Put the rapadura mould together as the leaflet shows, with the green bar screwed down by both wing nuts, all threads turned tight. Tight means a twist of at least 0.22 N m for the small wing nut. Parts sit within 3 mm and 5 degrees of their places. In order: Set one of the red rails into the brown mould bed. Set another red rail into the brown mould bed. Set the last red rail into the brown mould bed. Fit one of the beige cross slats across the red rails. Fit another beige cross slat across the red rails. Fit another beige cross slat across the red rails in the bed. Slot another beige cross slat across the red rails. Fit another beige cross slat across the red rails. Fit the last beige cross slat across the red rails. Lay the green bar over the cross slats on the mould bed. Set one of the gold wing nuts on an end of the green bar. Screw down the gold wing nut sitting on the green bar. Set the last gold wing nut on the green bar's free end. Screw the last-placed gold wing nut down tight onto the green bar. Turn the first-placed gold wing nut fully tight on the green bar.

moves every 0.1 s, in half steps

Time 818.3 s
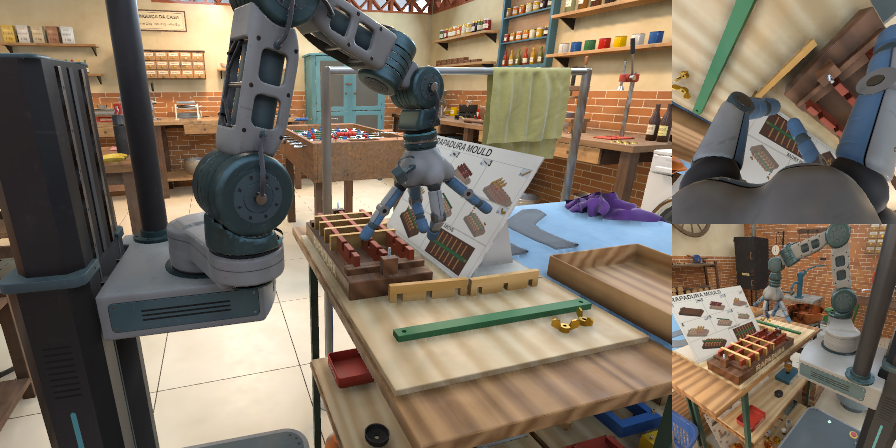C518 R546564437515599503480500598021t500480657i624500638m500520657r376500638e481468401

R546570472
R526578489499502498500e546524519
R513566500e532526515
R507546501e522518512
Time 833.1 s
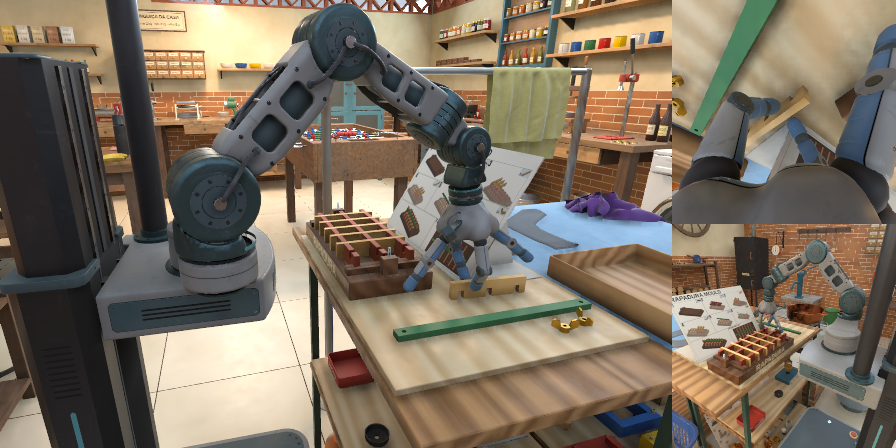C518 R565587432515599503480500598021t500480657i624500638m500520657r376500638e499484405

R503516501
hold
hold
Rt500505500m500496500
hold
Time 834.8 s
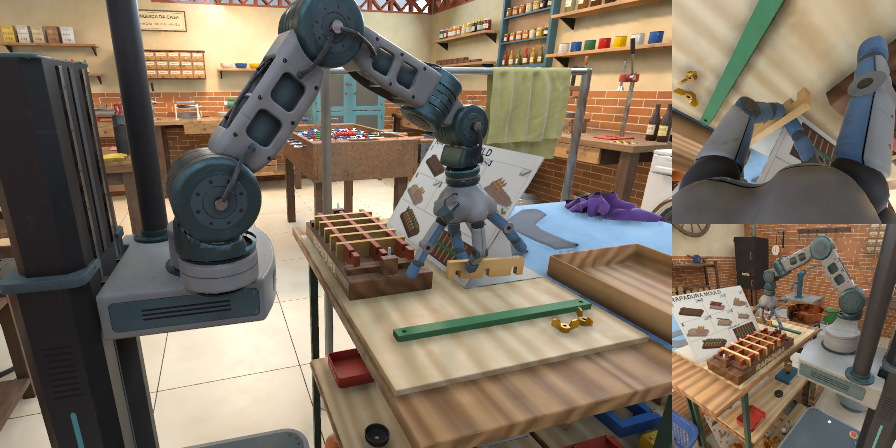C518 R562575432516599503480500598005t500489657i612500648m500513657r389500648e493478403

R415442483i493500505r507500504
R401454485500496500500r507500504e405468467
R396462494500496500500i499500501r508500504
R394470511500496500500i503500498r507500504
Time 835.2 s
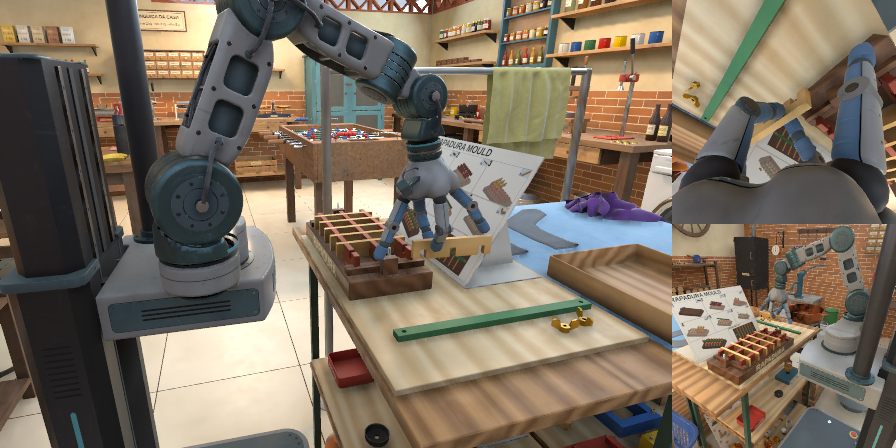C518 R542565429517598504478500598005t500489657i606500652m500513657r397500653e473471396

R397476527500496500500
R403484547500494500500
R410492561
R423506570501494502500e500492500
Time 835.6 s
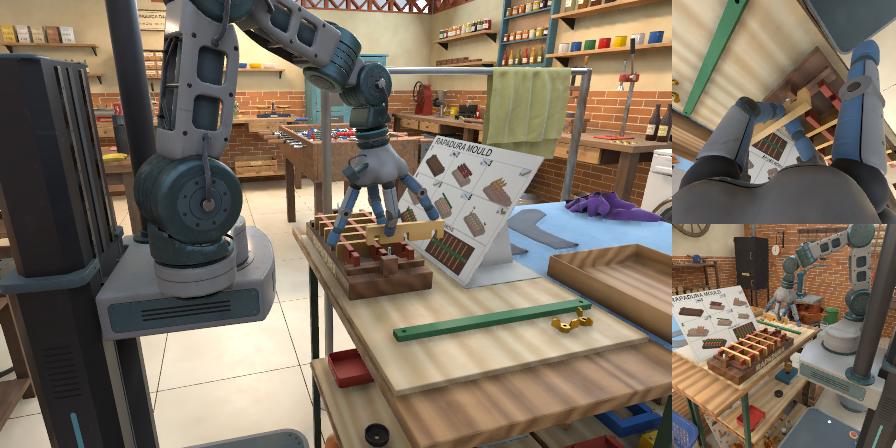C518 R522561439518598505475500597005t500489657i609500651m500513657r402500656e460467393

R438518567e525494505
R464530545e530496511
R485534519500498500500e526500516
R496524504
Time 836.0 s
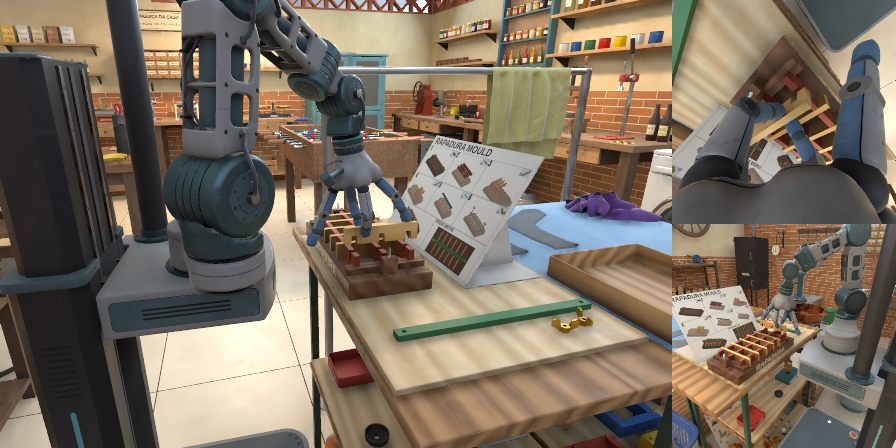C518 R513566448518598505473500596005t500489657i609500651m500513657r402500656e465466395

hold
hold
hold
R502508499
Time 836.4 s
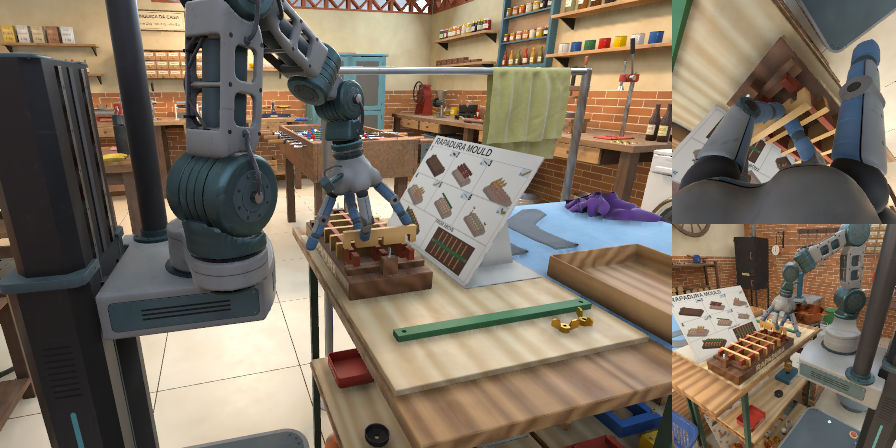C518 R513567449518598505472500596005t500489657i609500651m500513657r402500656e466466395

R502518499
R500526500
R499526498
R500520500
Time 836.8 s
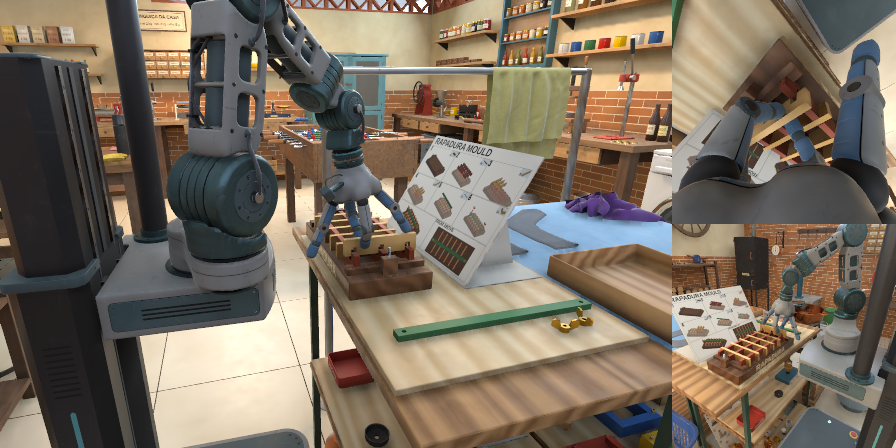C518 R513572448518598505472500596005t500489657i609500651m500513657r402500656e467466397

R500514500
R500508500
R497504499
R497502499
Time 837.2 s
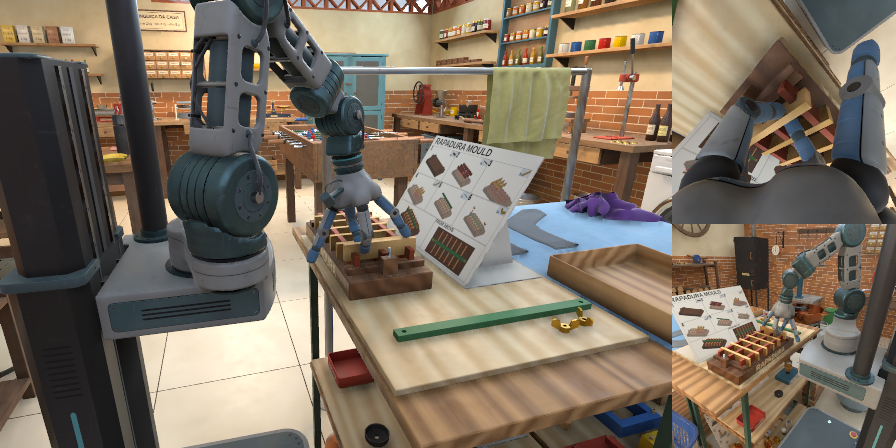C518 R513574448518598505472500596005t500489657i609500651m500513657r402500656e468466399

R497502499
R500508500
R500514500
R500514500
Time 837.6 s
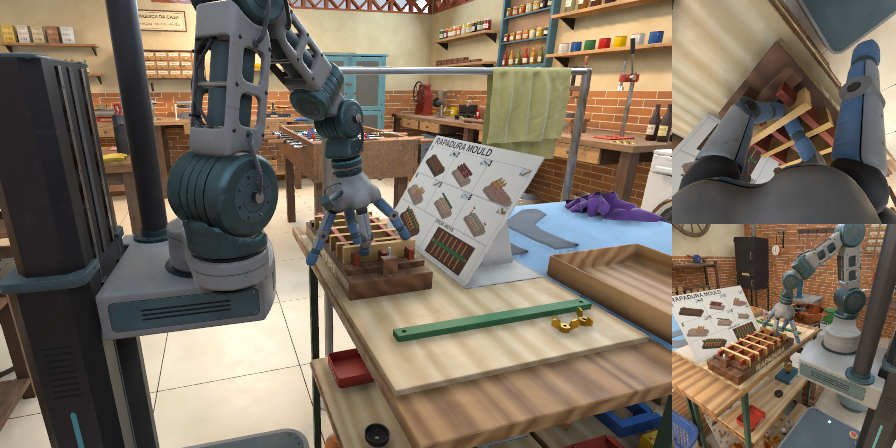C518 R513576448518598505472500596005t500489657i609500651m500513657r402500656e469467399

R500512500
R500510500
R500508500
hold
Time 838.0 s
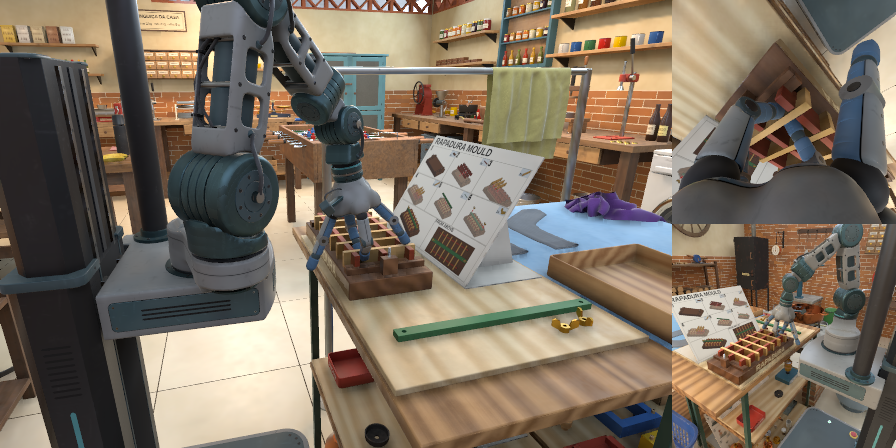C518 R513578448518598505472500596005t500489657i609500651m500513657r402500656e470467401

hold
Rt500510495m500483490
Rt500503498m500494497
Rt500499500m500501500
Rt500497500m500503500
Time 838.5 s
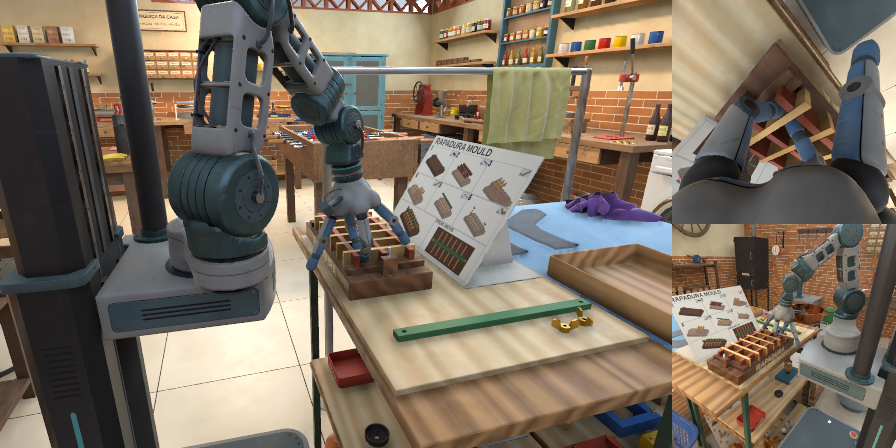C518 R513578448518598505472500596008t500487657i609500651m500514657r402500656e470467401

Rt500495500m500505500
Rt500493500i507500495m500506500r487500493
Rt500495500i511500492m500504500r485500491
Rr485500491
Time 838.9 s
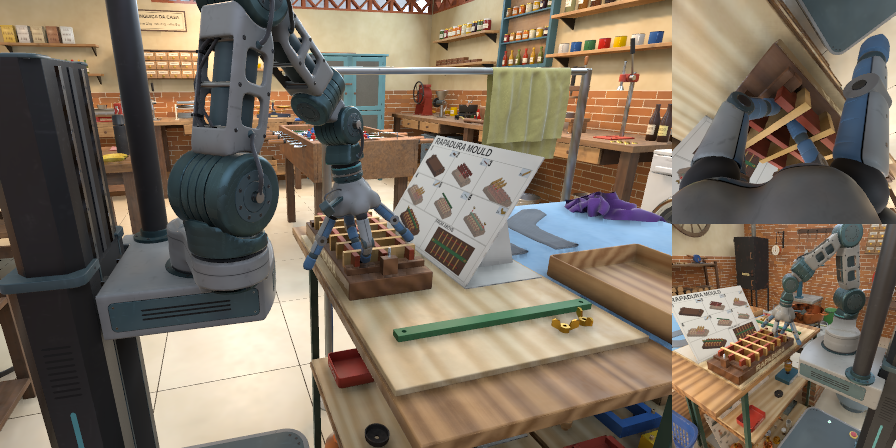C518 R513578448518598505472500596020t500480657i616500645m500520657r390500649e470467401

R500496500i509500492r487500491
R497480499r488500491
R496460497
R508440485i502500498r495500495
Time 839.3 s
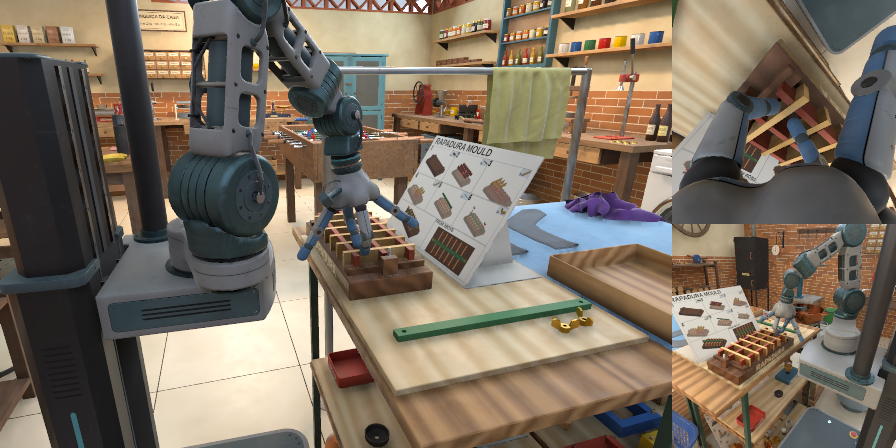C518 R513573448518598506472500596021t500480657i623500639m500520657r378500640e468466398

R527430473499500503500
R555448459496500506500i501500499
R580476450497500508500t500495500m500506500
R592500447497502508500
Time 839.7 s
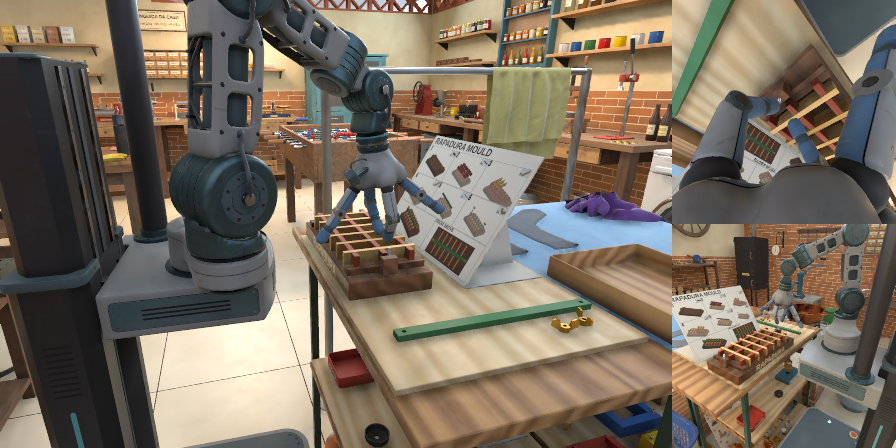C518 R525564438513599505472499596026t500477657i624500639m500523657r376500638e467466393

R593512444497502508500
R591520445496500506500
R592528447496500506500
R590536448496502506500
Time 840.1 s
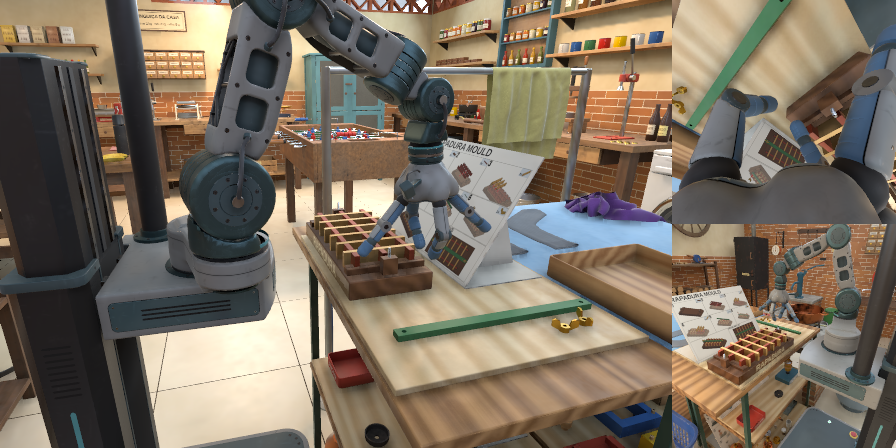C518 R544568426507600502472500596032t500475657i624500639m500526657r376500638e480468397

R586542448498502505500
R583550451497502504500e580540507
R579556453497502504500e581544504
R576558455497502504500e579550500
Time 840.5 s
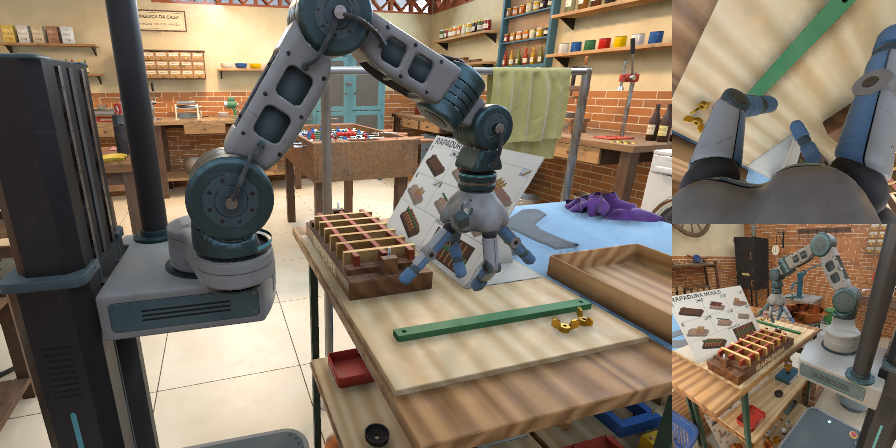C518 R561579416502600501473499596032t500475657i624500639m500526657r376500638e498476399

R570554460497500504500
R552542469
R535528480498500501500
R518514491
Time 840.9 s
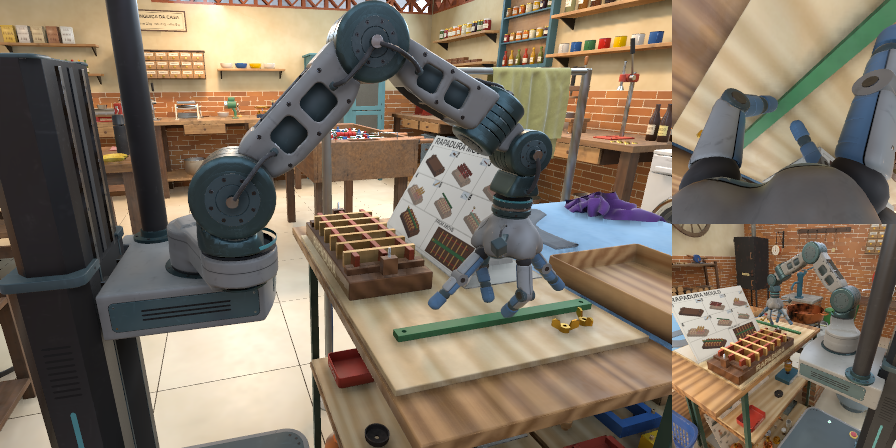C518 R571587409499600500473500596032t500475657i624500639m500526657r376500638e510484398

hold
hold
hold
R500512500
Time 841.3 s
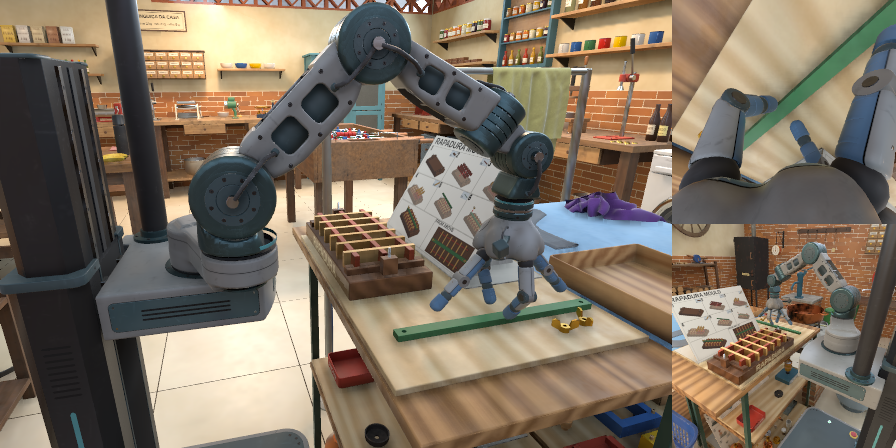C518 R571587409500600500473500596032t500475657i624500639m500526657r376500638e511485398

R500522500
R500526500
R500522500t500504500m500495500
R500514500
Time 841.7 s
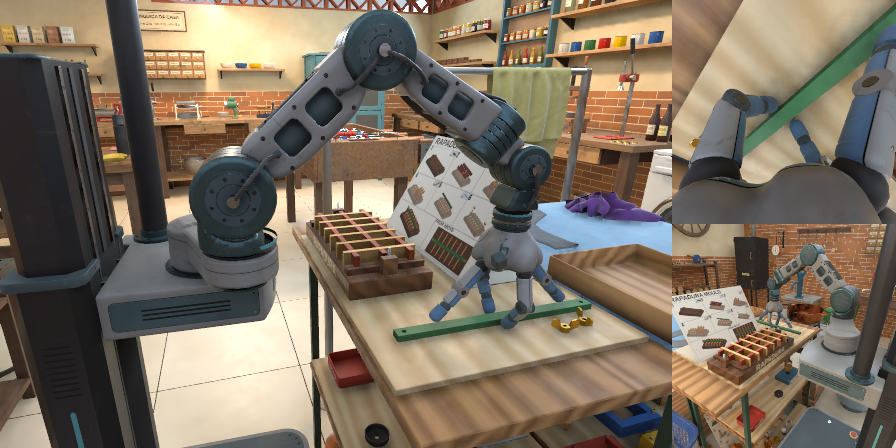C518 R571592409500600500473500596027t500477657i624500639m500524657r376500638e512487399

Rt500504500
Rt500504500m500496500
Rt500504500m500496500
Rt500504500m500496500
Rt500500499m500499500
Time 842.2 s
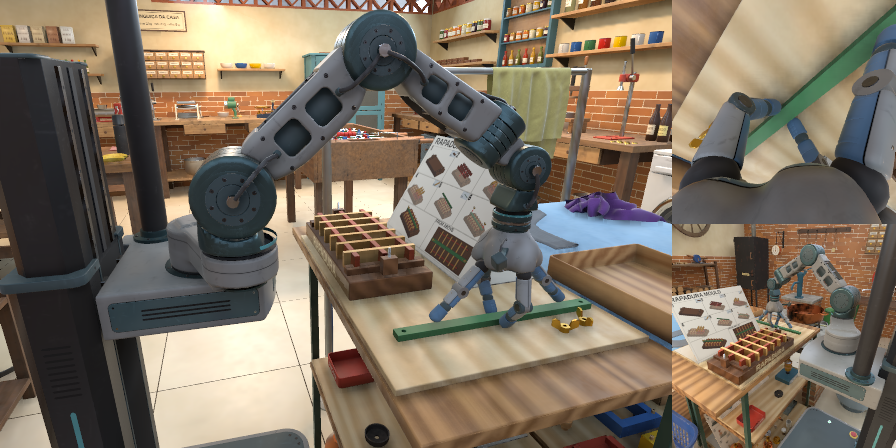C518 R571592410500600500473500596020t500482658i624500639m500520658r376500638e513487399

Rt500508496i499500501m500486493r501500501
Rt500517490i496500504m500473484r505500504
Rt500523486i493500506m500466476r507500506
R496500497i493500506m500467478r507500506
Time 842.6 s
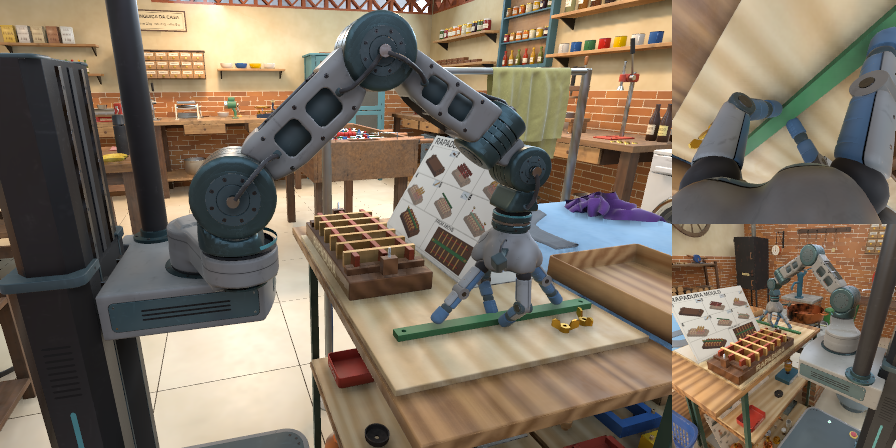C518 R571592409500600500473500596015t500483656i619500643m500518656r381500643e513487399

R487486491500498500500t500521488i493500505r507500505
R473470482500492500500i493500505m500467478r507500505
R459448472499488498500i493500505r507500505
R445432463497484499500i493500505r507500505
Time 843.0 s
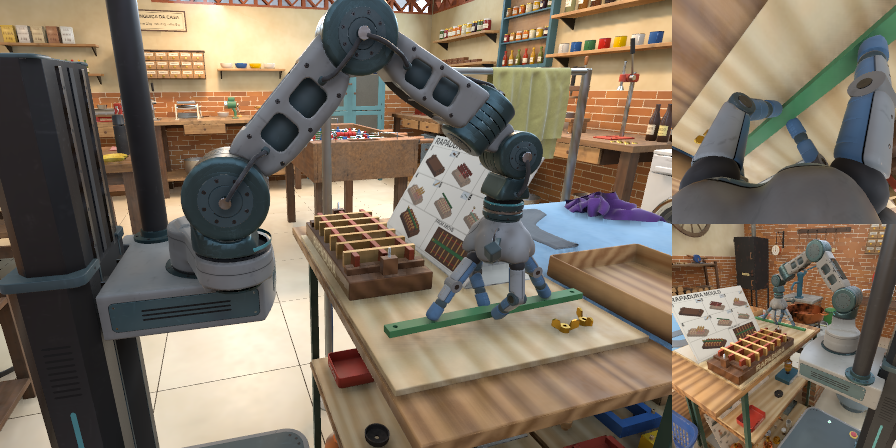C518 R565585405501600499467501594015t500483656i613500647m500518656r387500647e506482396

R437422456498482501500
R434422457498480501500i493500505r507500505
R431422470501474502500
R429426489503468501500i496500503m500467477r505500503
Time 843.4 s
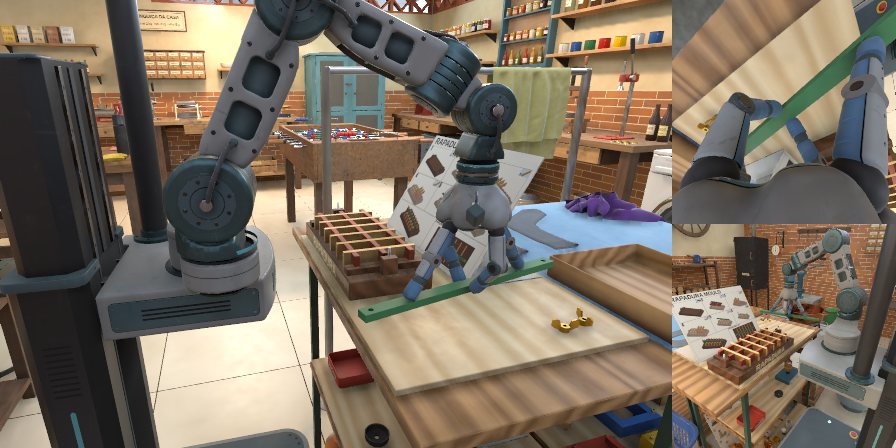C518 R550568398502600499451501587016t500483656i612500649m500518657r388500648e488472390

R435446531509460500500i497500502r503500502
R440466573513452500500
R444478593512448501500r505500503
R445484600509446500500
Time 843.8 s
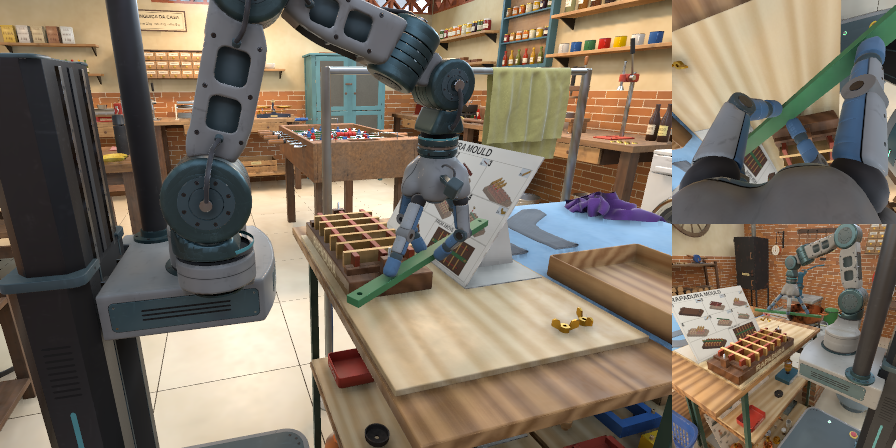C518 R538561412502600507424497565016t500483656i612500648m500518656r388500648e474468390

R445486600506446499500
R445490600501448497500r507500505
R442492599496448497500
R441494600492448497500
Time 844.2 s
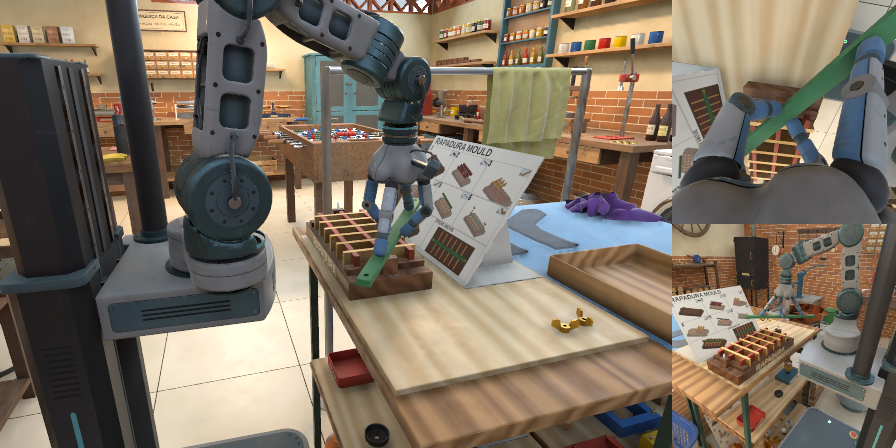C518 R526559434501600507405499532016t500483656i612500648m500518656r389500649e470466393

R442496599488448499500t500520488r503500502
R442498597485448501500
R442500599485448501500e525506554
R442500599485450501500
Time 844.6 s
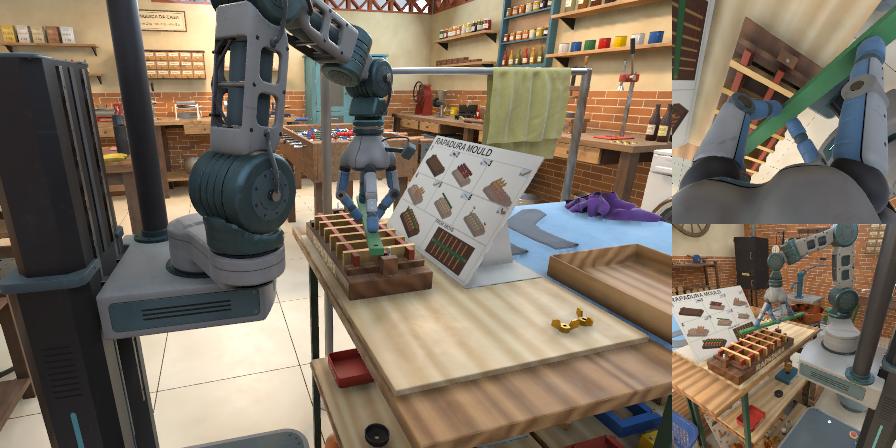C518 R514559454501600496400501494016t500483656i612500648m500518656r388500649e474466401

R450506600488454504500
R467514604493462504500
R495526597504476503500
R516532584513490503500
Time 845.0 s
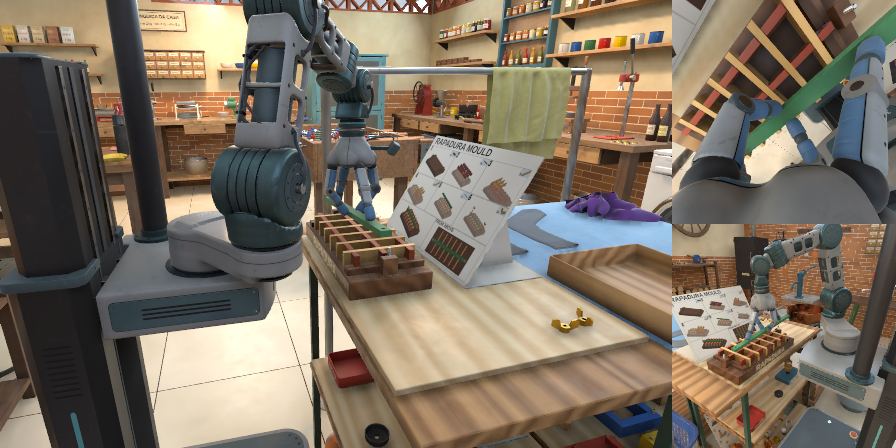C518 R510563475501600493404499470016t500483656i612500648m500518656r388500649e481469417

R526530561514500502500
R526522538512506501500
R517510516
R508502503504502500500
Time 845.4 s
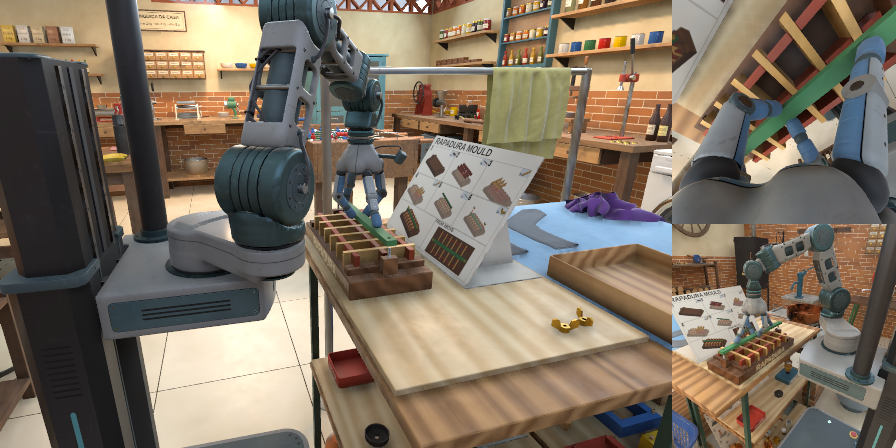C518 R514567483500600499404499472016t500483656i612500648m500518656r388500649e486471424

R502500499
hold
hold
R500504500
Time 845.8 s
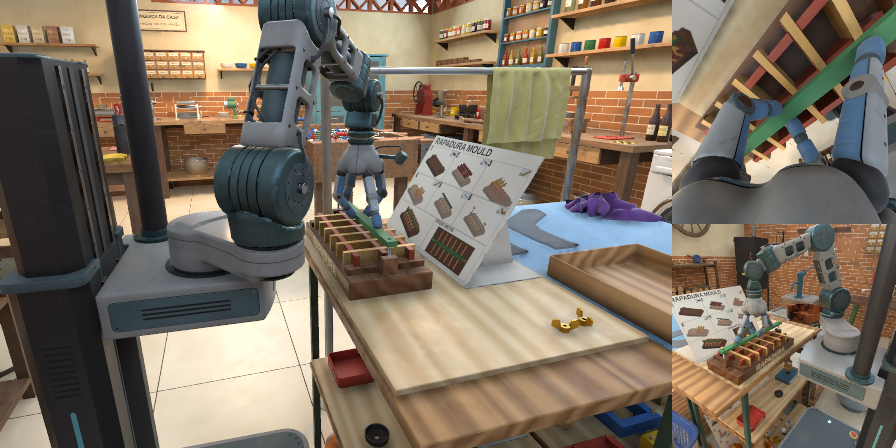C518 R514567483500600500404500472016t500483656i612500648m500518656r388500649e486471423

R501510502
R501512502
R500510500
R499510498
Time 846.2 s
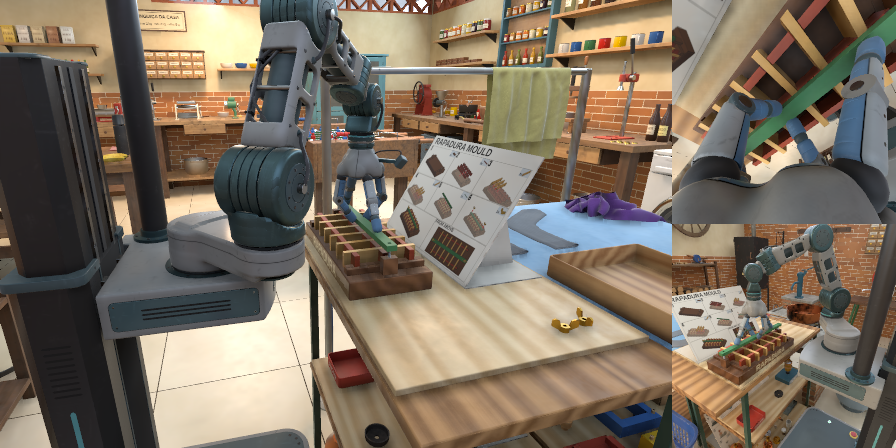C518 R514569483500600500404500472016t500483656i612500648m500518656r388500649e486472424

R500512500
R500514500
R500514500
R500512500
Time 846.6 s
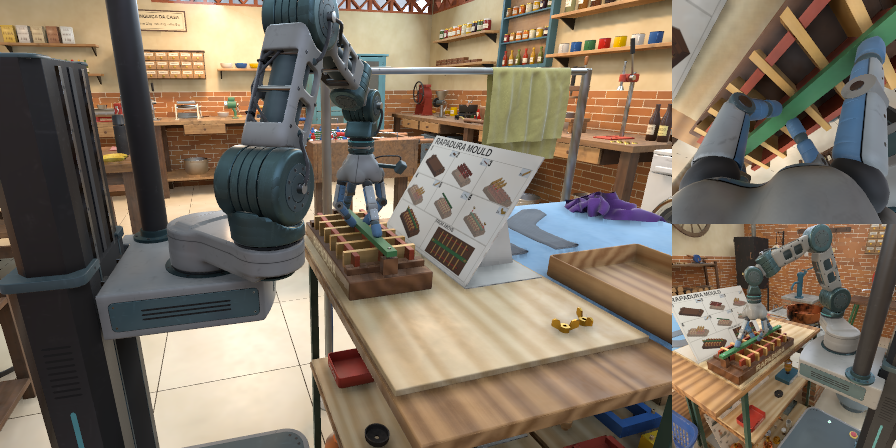C518 R514572483500600500404500472016t500483656i612500648m500518656r388500649e487472425

R500510500
R500506500
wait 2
Rt500510495i499500501m500482490r501500501
Rt500499500i501500500m500499500r501500500
Rt500498500m500502500
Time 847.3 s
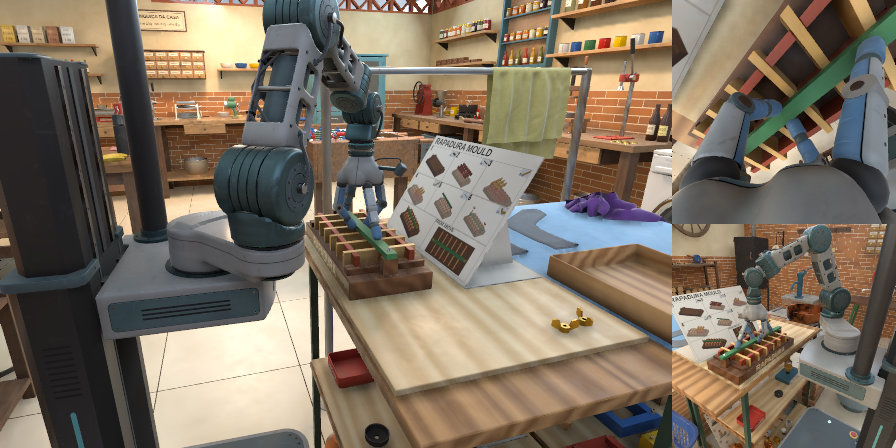C518 R514573483500600500404500472017t500482656i612500648m500519657r388500648e487473426

Rt500496500m500504500
Ri499500500
hold
Ri499500501
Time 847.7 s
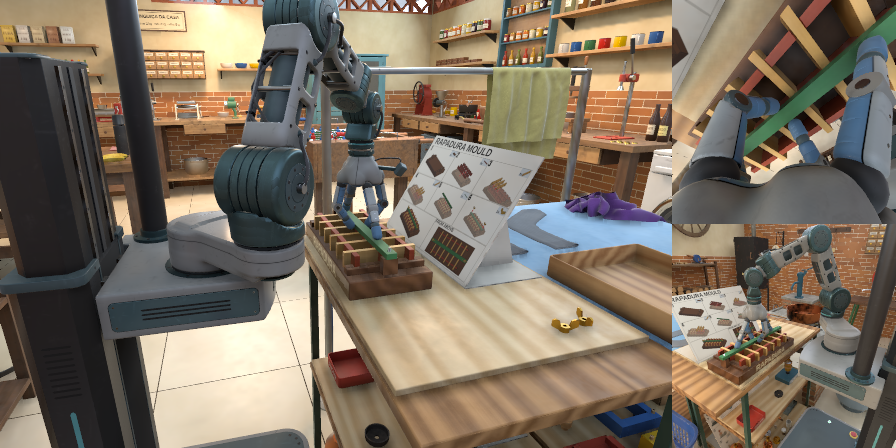C518 R514573483500600500404500472025t500478656i613500647m500522657r388500648e487473426

Ri497500502m500501500
R502494495t500502501i511500491m500496500r488500490
R505478488500504500500
R518470469502514499500t500503501
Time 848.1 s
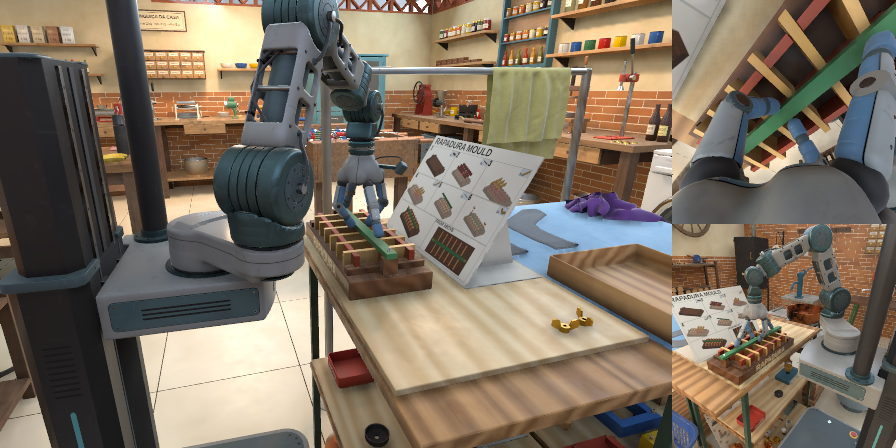C518 R514571482500600500404500473021t500480657i620500642m500520657r380500642e487472424

R535472440501526497500t500502499m500497499
R545478417499534498500t500509496i497500502m500487494r501500501
R548480408499538498500t500503499i501500499m500496499r499500499e482494442
R550480408500538496500t500507497i497500503m500490495r502500502
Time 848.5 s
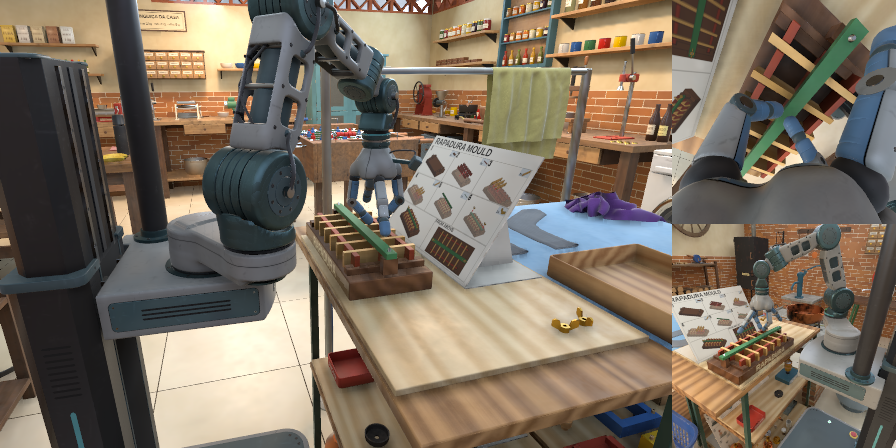C518 R523566466501600501400501496007t500486655i621500640m500512654r377500639e483470413

R549480406500538496500t500495502i503500498m500506503r499500499
R551480407501540497500t500501500i499500501m500498500r501500500
R552482408499540498500t500495503i502500498m500507504r498500498
R555484409500540496500t500502499i500500499m500498499r501500501
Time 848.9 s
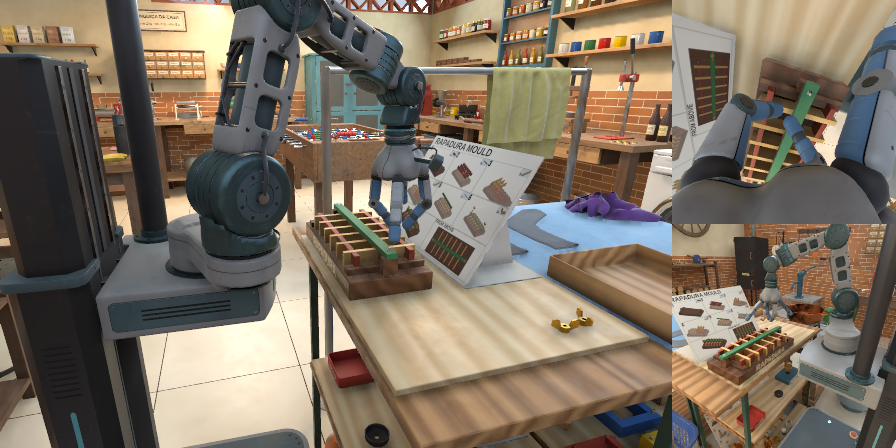C518 R533562446504600501403504525009t500485656i622500640m500513655r377500639e480468403

R559490412500542496500t500497501i502500498m500505502r498500499
R565496416501546497500t500498501
R571504419503548496500m500504502
R576512425502548495500
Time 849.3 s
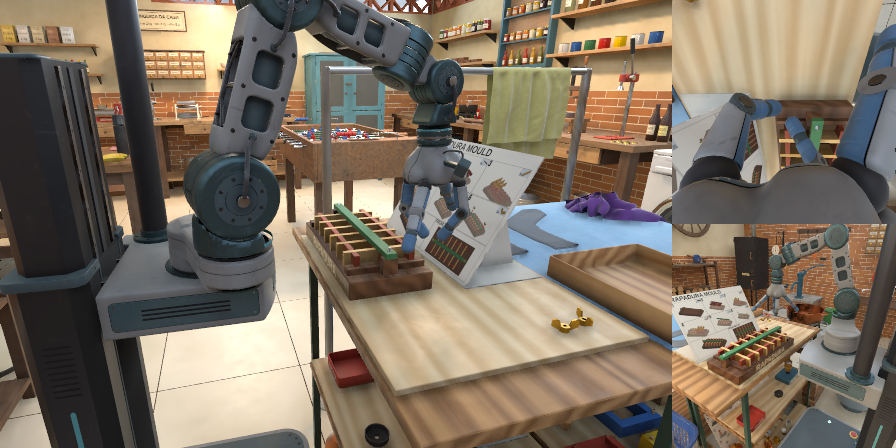C518 R547561428506600500417505555015t500483657i624500638m500517657r376500638e482469398

R579518431502550495500
R584524440504552494500e550528493
R587532447504552494500
R586538454504550494500
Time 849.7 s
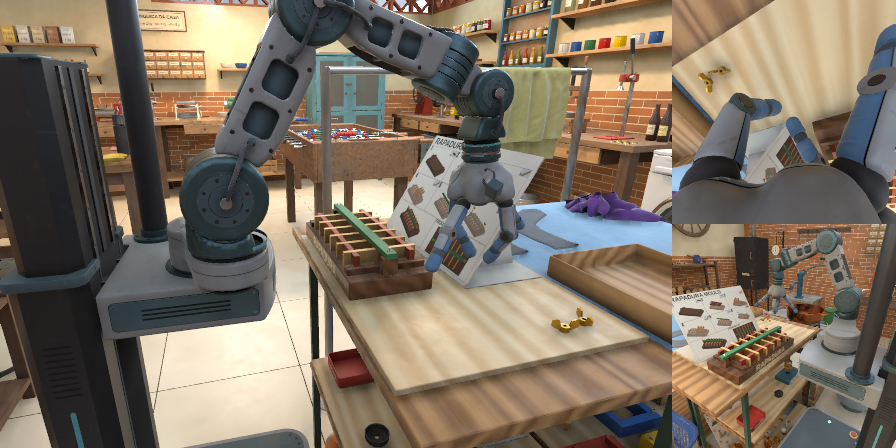C518 R564566413509600500443506582016t500482657i624500638m500517657r376500638e493474397

R592544465504550494500
R592550469505550493500
R590552474505548493500
R588552480506546495500
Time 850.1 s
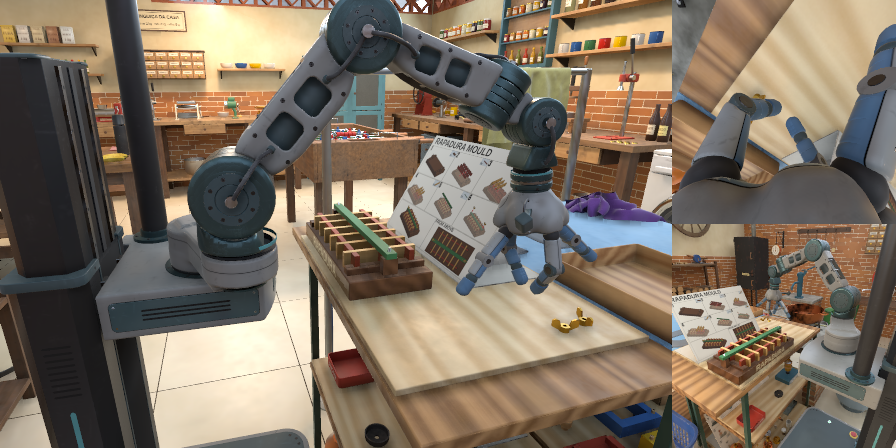C518 R583576406512599499477504597016t500482657i624500638m500517657r376500638e510483397

R586550483506544495500
R572544483504538494500
R553532489502528495500
R529518496503516496500
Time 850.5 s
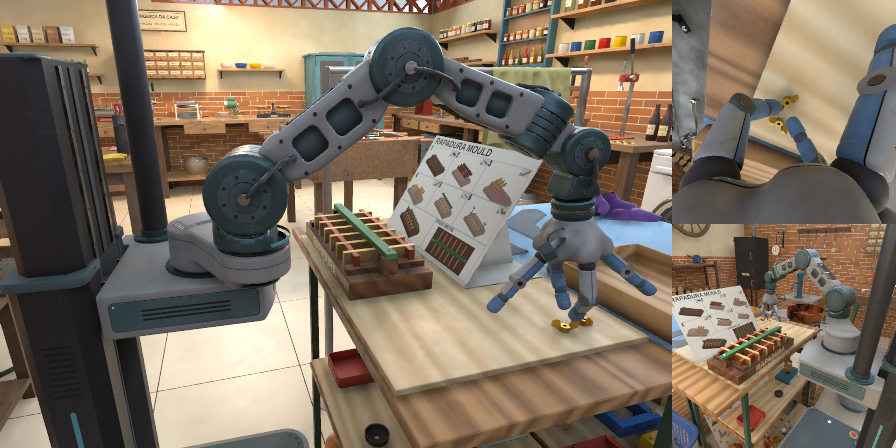C518 R598585402514599499505501600016t500482657i624500638m500517657r376500638e523493398

R512506501501506497500
R503500501
hold
hold
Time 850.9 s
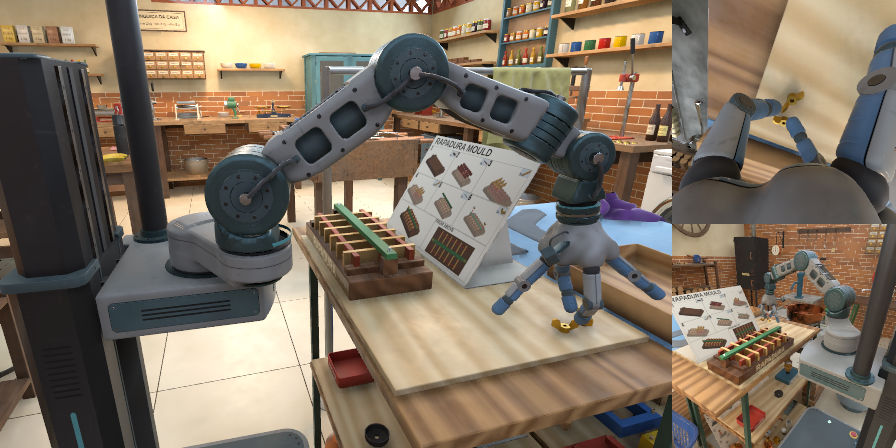C518 R600586402515599499508500600016t500482657i624500638m500517657r376500638e524494398

hold
R502510499
R504522500
R504526500
